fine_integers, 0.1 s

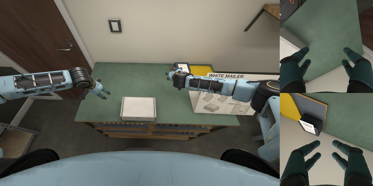R 625 -235 1031, 79 -15 -60, -10 93 -36, 29, tips 18 -23 131, 19 23 131, -19 23 131, -19 -23 131. L 467 241 1041, 33 -1 -95, 57 80 19, 85, tips 19 51 132, 19 -51 131, -19 -51 131, -19 51 131. Base. Head 0 58. Camera 123 1 1572, 53 0 -85, 0 -100 0
62475,-23510,103085,-3173,22180,-3566,2942,1844,-2288,13115,1857,2273,13111,-1857,2293,13122,-1857,-2291,13103,46703,24051,104090,8902,26773,1401,8549,1854,5059,13152,1857,-5110,13129,-1857,-5063,13118,-1857,5074,13145,0,0,0,8,10134

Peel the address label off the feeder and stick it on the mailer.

67111,-27851,102302,-5727,19642,-6752,2928,1845,-2264,13132,1857,2283,13148,-1857,2294,13150,-1857,-2261,13133,46733,24067,104024,8905,26773,1392,8565,1857,5055,13156,1857,-5146,13123,-1857,-5098,13114,-1857,5107,13141,3,4,-2,24,10130
